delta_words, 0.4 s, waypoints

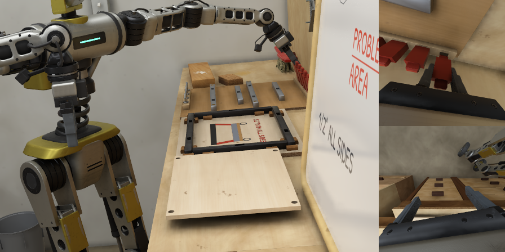R -287 334 1161, 0 100 0, -20 -1 98, 110. L 362 405 2086, 53 85 -1, 2 0 100, 38. Base. Camera 492, -3 28 96, 100 10 0

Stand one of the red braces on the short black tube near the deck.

R right 0 tipaway 0 L left 28 up 47 near 10 tipleft 1 close 38 B500500500
